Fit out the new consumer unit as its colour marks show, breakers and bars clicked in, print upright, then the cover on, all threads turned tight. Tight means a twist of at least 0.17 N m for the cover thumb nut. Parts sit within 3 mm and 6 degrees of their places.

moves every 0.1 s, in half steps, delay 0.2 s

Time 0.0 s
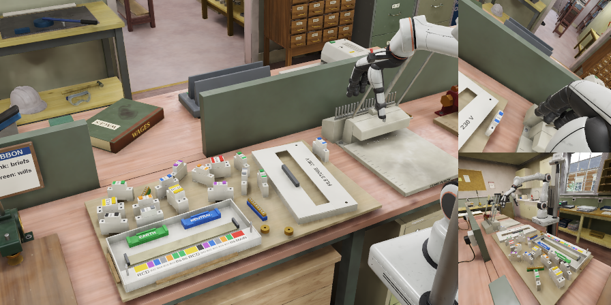C532 R601675599500600500465500594136t521485675i530648677m506649678r482650673l460647646e648603472

hold
B500502500
B499508501
B498516502
B497525503
B497533504
B496540505
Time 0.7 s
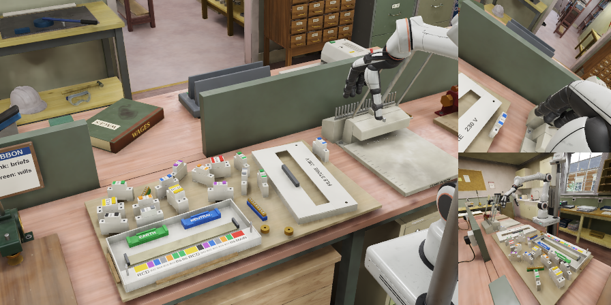C532 R595675596499600500465500593136t521485675i530648677m506649678r482650673l460647646e642603469

R499500499 B495546506
B494551506
B494558507
B493563508
B493565508
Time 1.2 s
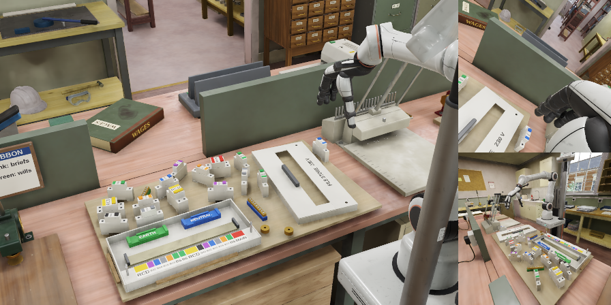C532 R569676583499600500462500593136t521485675i530648677m506649678r482650673l460647646e619603457

B493568508
B493569508
B492572509
R499498498 B492570509
B493569509
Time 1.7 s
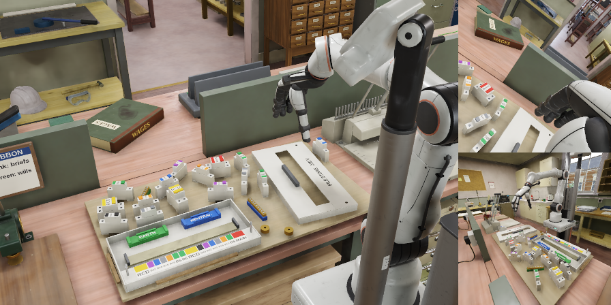C532 R536676566500600500460500592136t521485675i530648677m506649678r482650673l460647646e593603443

B493567508
B493565508
B493560507
B494556507
B495549506
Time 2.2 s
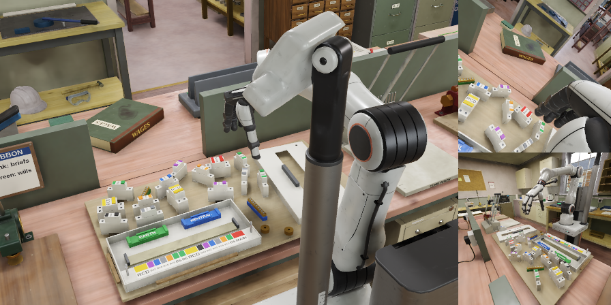C532 R497675544500600500457500590136t521485675i530648677m506649678r482650673l460647646e555603421

B496543505
B496536504
B497529504
B498521503
B498514502
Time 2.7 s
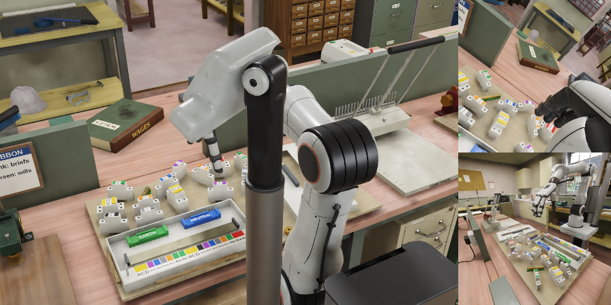C532 R476675531500600500455500589136t521485675i530648677m506649678r482650673l460647646e536603409

hold
hold
hold
hold
hold
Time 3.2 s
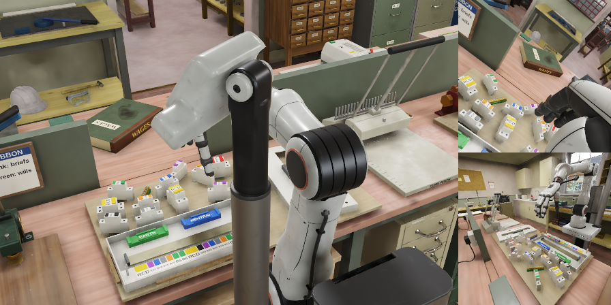C532 R473675529500600500455500589136t521485675i530648677m506649678r482650673l460647646e533603407

R502504499
R502518499e500518500
R500532500e500536500
R500540500e500544500
R501536502e500540500
R503524500e500526500
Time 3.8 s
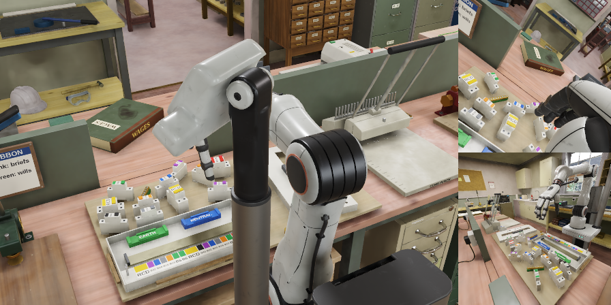C532 R473680529500600500455500589136t521484675i530648677m506649678r482650673l460647646e533606407

hold
hold
hold
hold
hold
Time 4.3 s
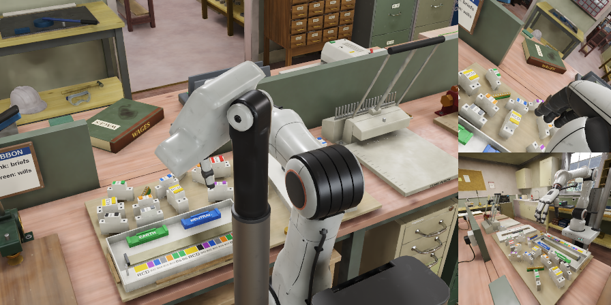C532 R473685529500600500455500589136t521484675i530648677m506649678r482650673l460647646e533612407

E493499
E472496
E439490
E407485
E385482
R500498500 E381481
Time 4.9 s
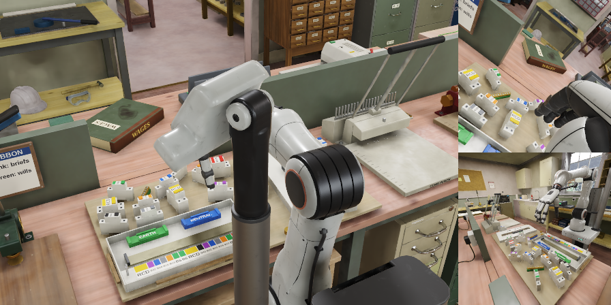C532 R473685529500600500455500589136t521484675i530648677m506649678r482650673l460647646e533612407

E395483
E424488
hold
hold
hold
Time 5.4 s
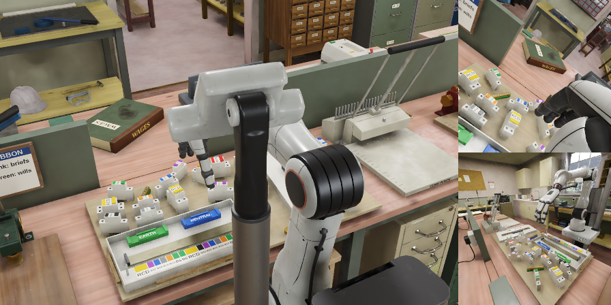C532 R473685529500600500455500589136t521484675i530648677m506649678r482650673l460647646e533612407

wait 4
Rm500498500
Ri497500500m500479499r500489502l500498501
Ri494500500m500442482r500447494l502472509
Ri493500499m502423449r502412457l508428497
Ri494500499m503438433r503424428l510412459
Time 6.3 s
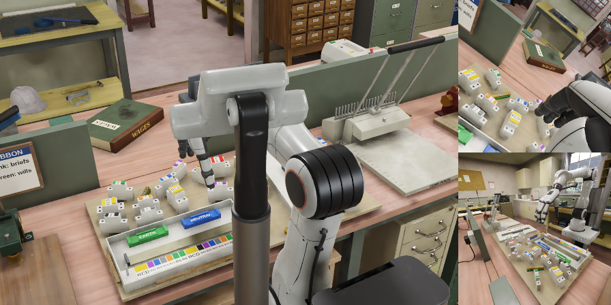C532 R473685529500600500455500589136t521485675i528648677m506636678r482643674l460645647e533612407

Rm503471448r502463436l506441434
Ri499500500r501493467l502479446
Rm500499493l500500475
Rm500500498r501500497l502500496
R498500502500498500500t500502501i500490502r501501494l501501496
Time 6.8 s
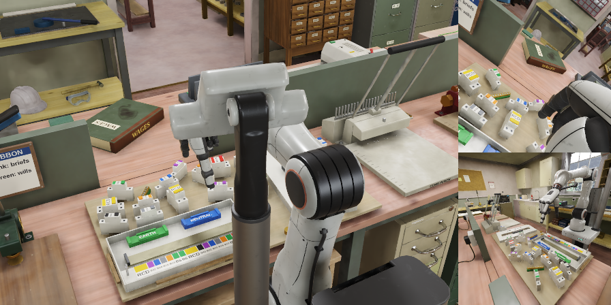C532 R473685529500600500455500589099t521484675i521648676m509562608r485557602l469554593e533612407

R478500505500488500500t500508501i500485502
R452500512500474500500t500512501i500483501l500501497
R426500521500460500500t500514501i500487500
R408500527500448502500i500488500r500500499
R395500530500442502500i500487500
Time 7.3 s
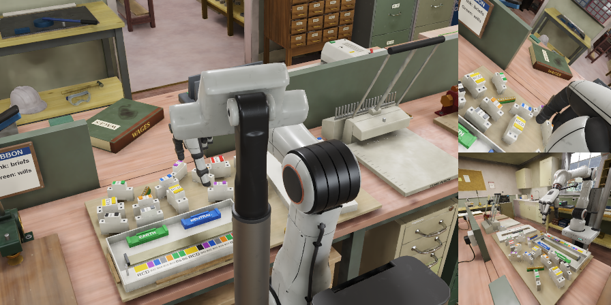C532 R468685530500600500446500584086t521490676i522633678m509562606r486557595l470555585e532611411

R393500530500442502500t500502498i500487500
R393500530499440504500t500508499i500489500
R397502529499442504500t500511500i500495500
R402506528499446504500t500512500i500497500
R405514524499448504500t500512500
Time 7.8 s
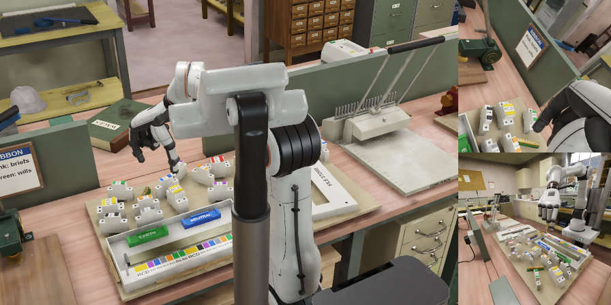C532 R438685539502600500409502541060t522506677i522612678m509562606r486557594l470555585e517612442

R413528524499452506500t500511500
R417540523499456506500t500507500i500491499m500500498r500500498l500500499
R426560521501460504500t499500500i499500500m500500499r499500500l501500500
R435580516502464502500t500502500i500498500
R452596512500472502500t500501500i500505501m500500501r500500501
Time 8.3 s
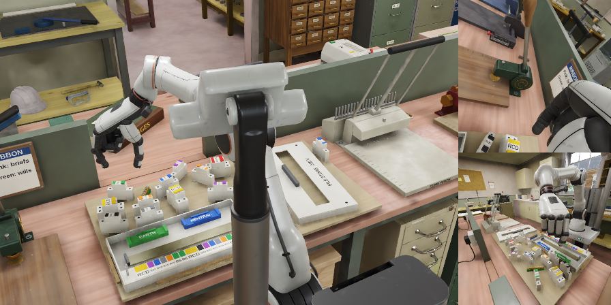C532 R413693545501600500400501497042t522521677i522607678m509562605r486557593l470555584e499625467

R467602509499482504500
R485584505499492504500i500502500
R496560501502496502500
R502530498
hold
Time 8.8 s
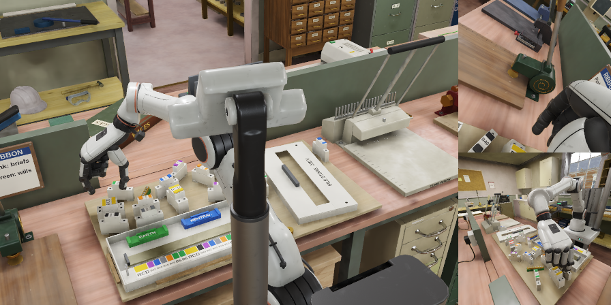C532 R403715548501600499403500478043t522522677i521611678m509562605r486557594l470555585e491635477

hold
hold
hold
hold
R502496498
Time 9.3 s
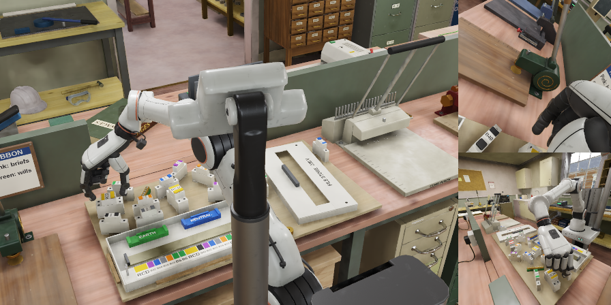C532 R403719548500600500403500477043t521522677i521611678m509562605r486557594l470555585e491635477

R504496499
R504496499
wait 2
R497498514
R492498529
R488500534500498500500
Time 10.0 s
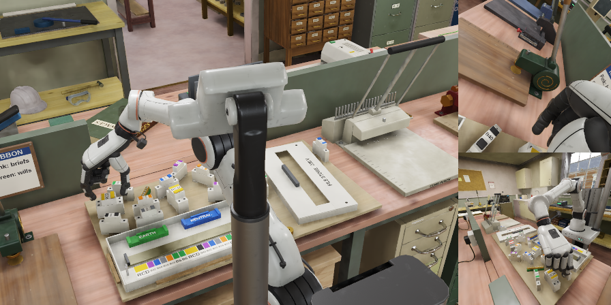C532 R403719548500600500403500477043t522522677i521611678m509562605r486557594l470555585e491636478

R490498528
R497498516
hold
hold
R500512498500500502500t500504500i500497500
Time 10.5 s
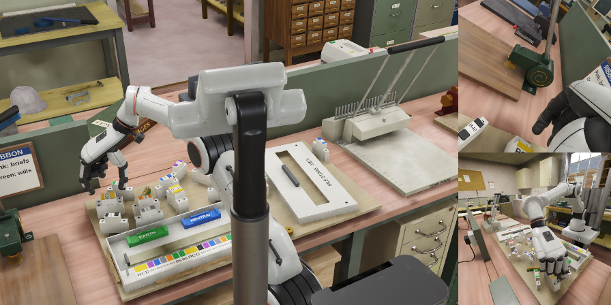C532 R401719555500600500403500476043t521522677i521611678m509562605r486557594l470555585e488642483

R500528498t500506500i500495500
R502536500t500506500
R502528500t500505500i500495500
R502516498t500505500i500495500
R502508498t500504500i500495500
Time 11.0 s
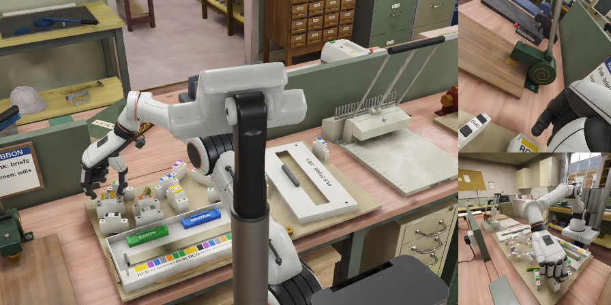C532 R400725555500600499403500476036t522527677i522606678m509562605r486557594l470555585e488644484

Rt500505500i500495500
Rt500504500i500495500
R502498498t500504500i500495500
Rt500505500i500495500
Rt500505500i499495500
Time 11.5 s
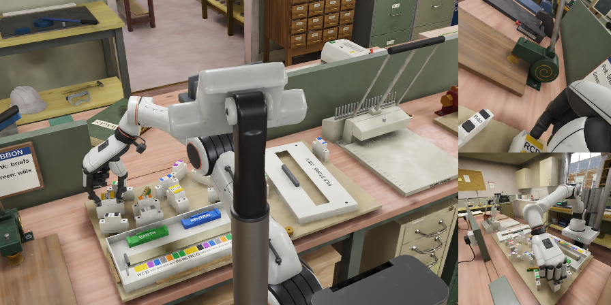C532 R400727555499600500403499476026t521533677i522599678m509562605r486557594l470555585e488644484

Rt500503499i500497499
R502494498t501508498i501491498m500500497r500501497l500501497
R503472497500502500500t501514496i502486496m500499495r500500496l501500496
R506442493500504500500t501515497i502485497r500500496l501500496
R513422480502514500500t501515497m500500495r500500496l501501496
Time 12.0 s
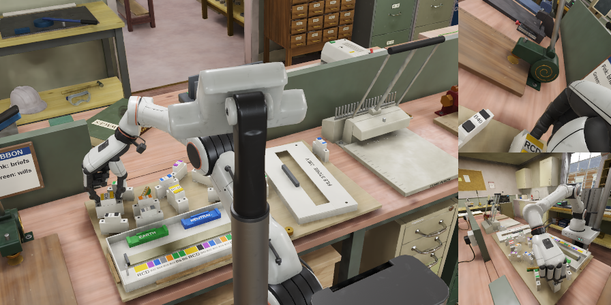C532 R401727555500600500403500476023t522536677i522597678m509562604r486557592l470556583e488643483

R520422465500524500500i501485497m500500495r500500496l501501496
R527432453500534500500i501485496r500500496
R530452447500538500500m500500496r500501496l500501497
R534466440500542500500m500500496r499501496l500501497
R535474436500544500500
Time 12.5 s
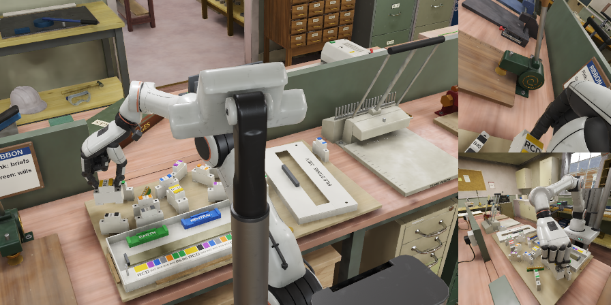C532 R405709547499600500400499497021t522536677i521596678m509561596r486557586l471556578e497626467

R537484432500548500500m500501496r499501496l500501497
R538488429500550498500
R537494432500548498500
R534498438498544498500m500502498r500502499l500501499
R531500441498540498500
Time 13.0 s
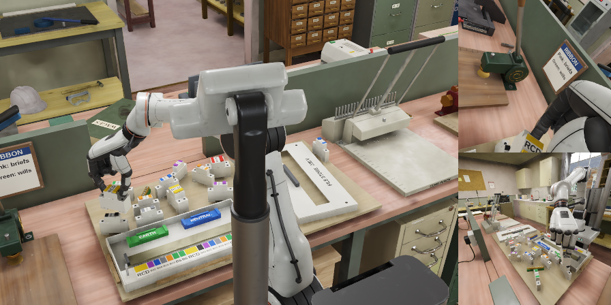C532 R414704530498600500409499540022t522536677i521596678m509562591r486558581l469558573e512613442

R528502447500536498500
R527506451500536498500t500515497r499502499
R527510451498536498500
R527512451499536496500
R527524453501536496500
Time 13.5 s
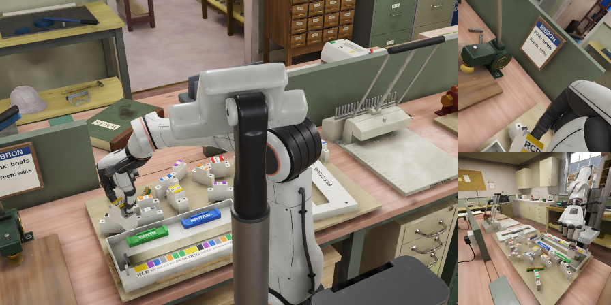C532 R422706515498600500430499571023t521536677i521596678m509564589r486560580l469559573e524610427

R527536453500536498500
R523544460498530498500
R513546476498518498500
R506538491500508498500
hold
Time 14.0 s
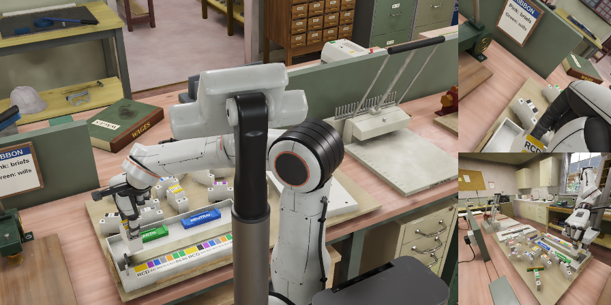C532 R429714503498600500455499589023t521536677i521596678m509564589r485561580l469559572e528610423

R502502498498500498500
hold
R502498500
hold
hold
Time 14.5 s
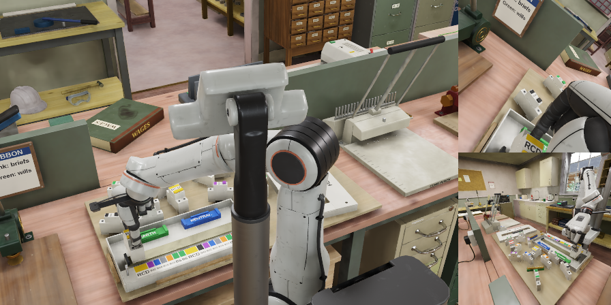C532 R429718502499600500457500590023t521536677i521596678m509564589r485561580l469559572e527610424

hold
R502500502
hold
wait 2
R502506498502502500500
R503516497502502502500
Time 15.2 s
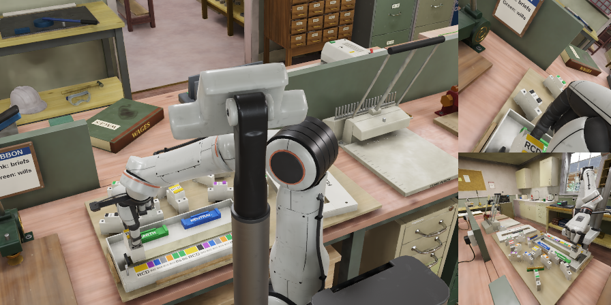C532 R429719502499600500456500590023t521536677i521596678m509564589r485561580l469559572e527610424

R503522497
R500522500
R498520500
R498516498
R500512498
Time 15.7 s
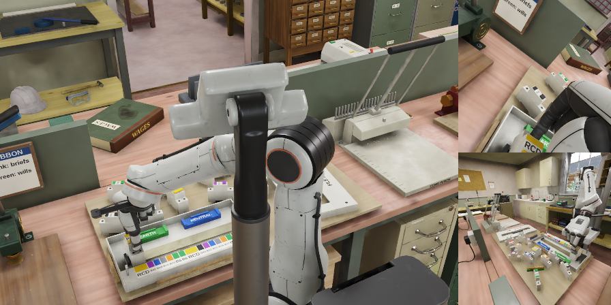C532 R429724502499600500457499590023t521536677i521596678m509564589r485561580l469559572e524610426

R500514500
R502518500
R502524500
R502528498
R502528498
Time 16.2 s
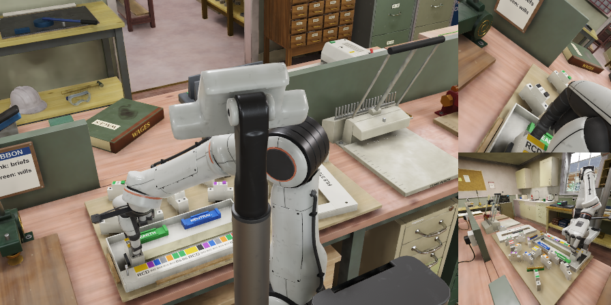C532 R428726502498600500457499590023t520536676i521596677m509564589r485561580l469559572e523610427

R504520499
R504508501
R502498500
R502490498
R502490498
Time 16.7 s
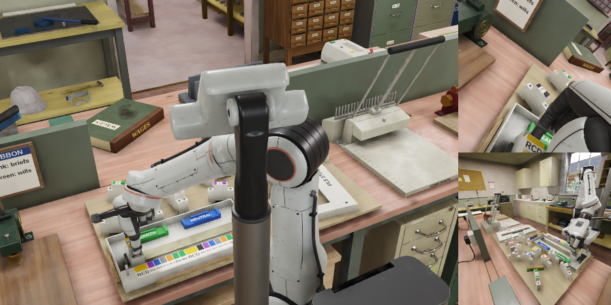C532 R428726502498600500457499590023t520536676i521596677m509564589r485561580l469559572e523610427

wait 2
R502494500t501507499i501492499
R502496500t500501500i500500501
R502494500t500499500i500501500
R502488500500502500500t500499500i500502500
R503470505t500498499i500502499
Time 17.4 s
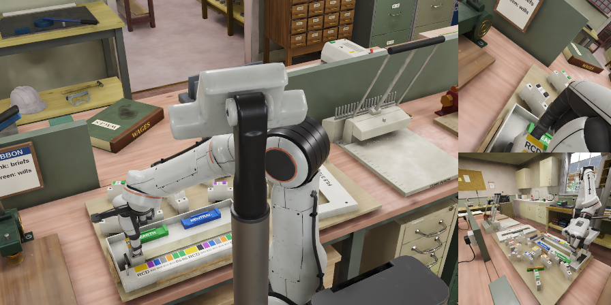C532 R428726502498600500457499590025t520535677i521597679m509564589r485561580l469559572e524610426

R505452513500504500500t500498500i500503500
R515456552500514500500t500492500i500508500m500498506r500498505l501498503
R525470593500524500500t501492500i500508500m500497510l500498504
R530488617498532498500m500498512r500498510l501497508
R531494621500534498500m500500509r500499507l500499505
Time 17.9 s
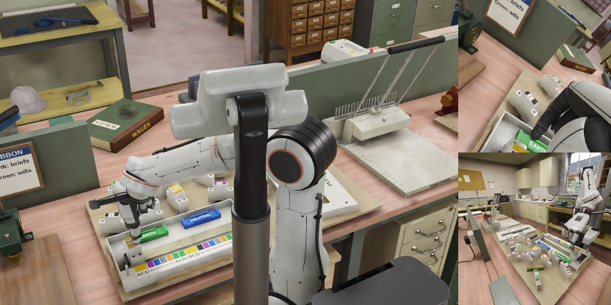C532 R430717510498600501464499593033t520529677i521604678m509563592r485559582l469558574e523610427

R531500621502532498500m500501506r500500505
R532500624502534498500m500500504r500500503l501500502
R532500626502534498500r500500503l501500502
R532500624504534499500l501500502
R533500622504534499500r500499502l501500502
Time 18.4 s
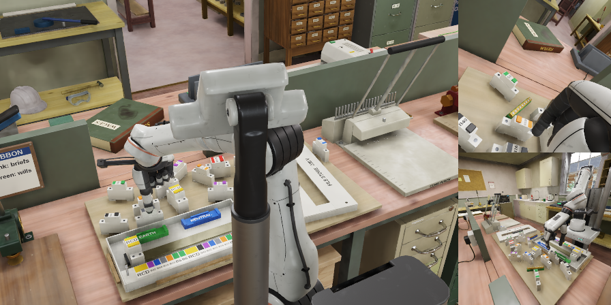C532 R438715543499600499494501600038t521525677i521608678m509562605r486558591l469556581e510613443

R532500624504534499500
R531502621502532498500l501499502
R531504621502532498500
R530506617504532499500
R528508606504530499500
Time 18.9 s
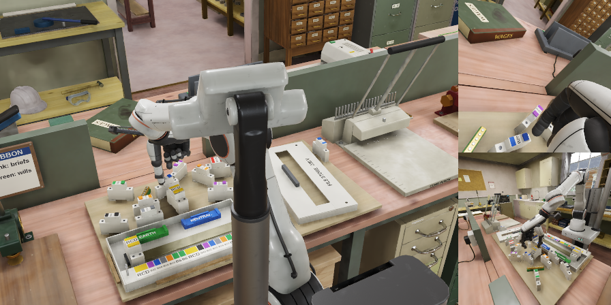C532 R446716576499600499525501597038t521525677i521608678m509561605r486557594l470556584e499624464

R522512578504522501500
R515514552504514501500
R509510526
R503502507502502498500
hold
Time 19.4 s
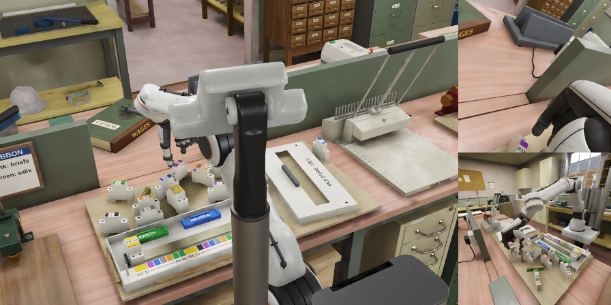C532 R451718598499600500544501590038t521525677i521608678m509561605r486557594l470555584e494635479

R500498498
R502504500t500504500i500497500
R500524500t500506500i500495500
R498544500
R498542498t500505500i500495500
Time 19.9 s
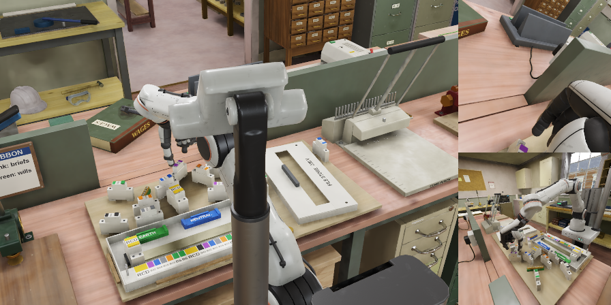C532 R451719598499600500544500590038t521525677i521607678m509561605r486557594l470555584e494636479

R500526498t500504500i500495500
R500508498t500504500i500495500
Rt500504500i500495500
Rt500504500i500495500
R502498498t500504500i500495500
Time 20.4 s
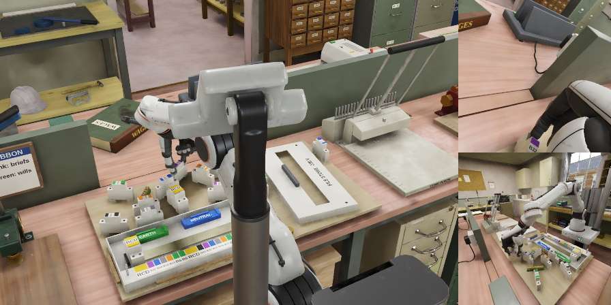C532 R450727598500600500544500590025t521534677i521599678m509561605r486557594l470555584e493637480

Rt501504499i501495499m500500499
Rt501510498i501490498m500500496r500500496l500501497
Rt501515496i502486496m500500495l501501496
Rm500500495r500500496
Rt501516497i502485497m500500495r500500496l501501496
Rt501515497m500500496r500500496
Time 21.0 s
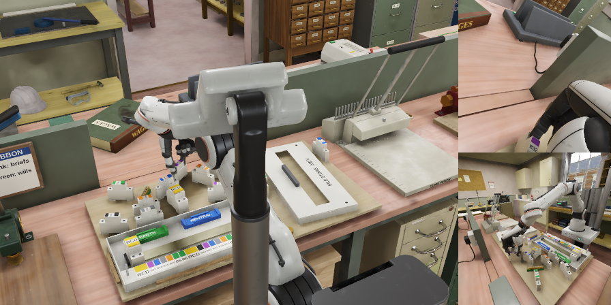C532 R450727598500600501544500590021t521536676i522597678m509561600r486557590l470556581e493637480

Rm500500496r500501496l501501497
Rm500500496r500501496l500501497
hold
Ri501485496m500500496r500501496l500501497
hold
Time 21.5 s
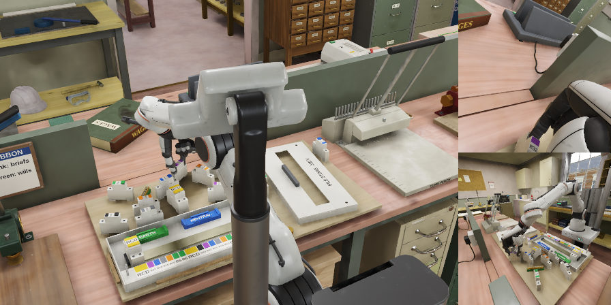C532 R450727598500600501544500590021t521536676i522597678m509562594r486558584l469558576e493637480

Rm500501497r500501497l500501497
R503484497
R503458497m500502498r499502498
R500426490500498500500
R497404477500492500500
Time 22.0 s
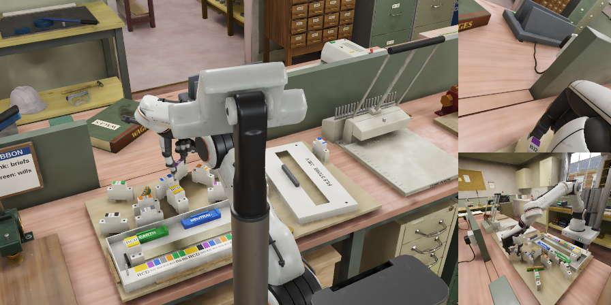C532 R451724598499600501544500590022t521536676i521596678m509563590r486559580l469559572e493636479

R493408449500486500500
R491432420500478498500
R487464399500472498500
R484486388498470500500
R483496382498468500500
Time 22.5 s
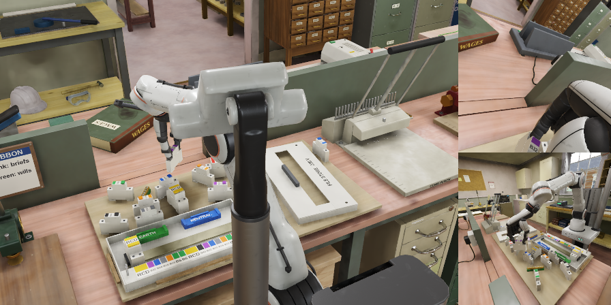C532 R449705585500600502532498595022t521536676i521596678m509564589r485560580l469559572e498626468

R483500380498466500500
R484500376498464502500
R485498380496466501500
R485500380496466499500
R483502380496466499500
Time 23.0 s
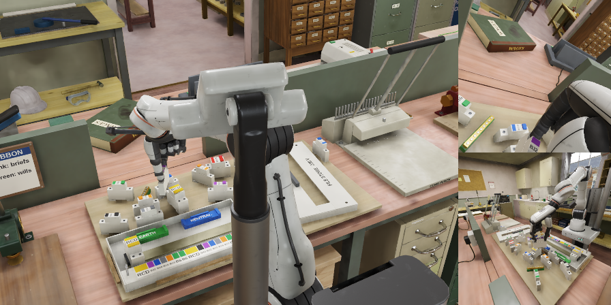C532 R444705550500600502498498600022t521536676i521596678m509564589r485560580l469559572e513612440

R484506378496466501500
R483514380496468501500
R484526386496468501500
R486542397496470501500
R489552420496476501500
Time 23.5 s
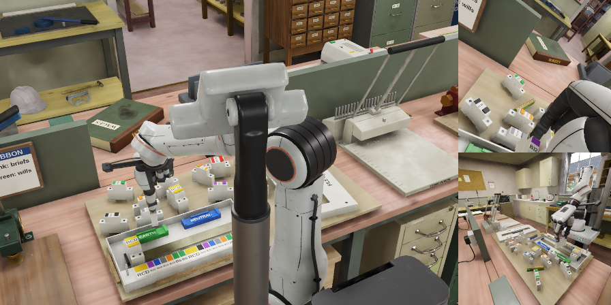C532 R439708518500600502468498595022t521536676i521596678m509564589r485560580l469559572e528610423

R493552456496488501500
R496540481
R499518496498498502500
hold
hold
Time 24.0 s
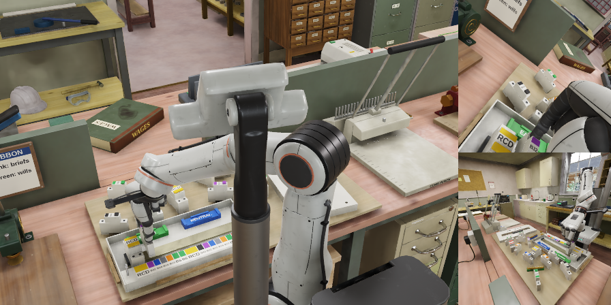C532 R437719506500600501457499590022t521536676i521596678m509564589r485560580l469559572e531610421

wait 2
R502500500
hold
R502500502
hold
Rt500515497r500501499
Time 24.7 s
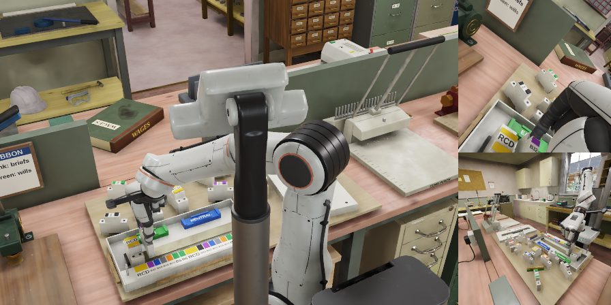C532 R437719506500600501456499590022t521536676i521596678m509564589r485560580l469559572e530610422

hold
R500500498
R495506495
R488512491500498500500
R489518494500496500500
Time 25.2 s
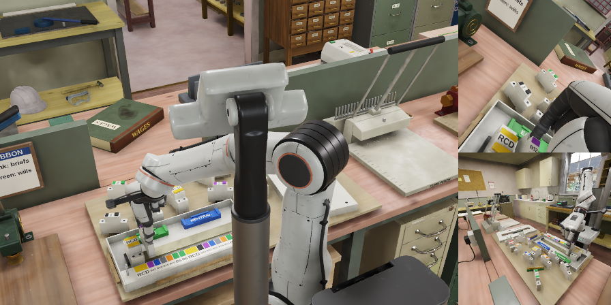C532 R436720506499600501457499590023t520536677i521596678m509564589r486561579l469559572e530610422

R493520494
R497520497
R498518498
R502516500
R502516500
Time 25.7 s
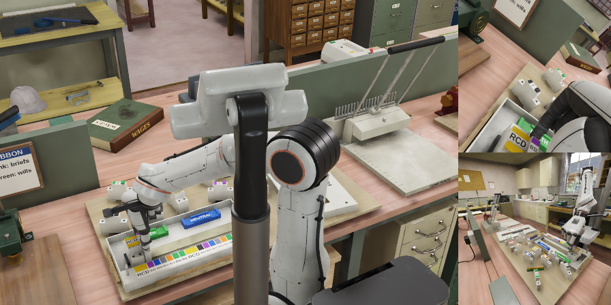C532 R434725504500600500455499589023t520536677i521596678m509564589r486561579l469559572e527610424

R502518498
R502524498
R502528498
R502530498
R504522499
